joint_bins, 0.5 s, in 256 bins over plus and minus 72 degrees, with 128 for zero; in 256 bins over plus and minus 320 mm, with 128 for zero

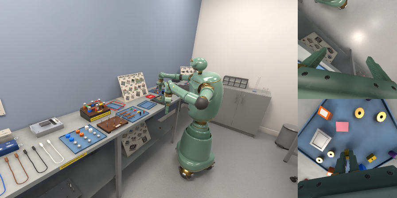R joints 58 74 -42 94 117 -116 -67, 479 -491 36, 1 0 -100, -86 -51 -1, 11. L joints 101 72 -78 121 136 -122 92, 433 330 123, 1 0 -100, -1 100 0, 110. Torso joints 227. Base. Camera 535 1407 627, 4 -93 -37, -100 -7 7

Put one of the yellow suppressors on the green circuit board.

149 124 122 140 151 101 155 0 128 128 128 128 128 128 128 255 128 128 128 128
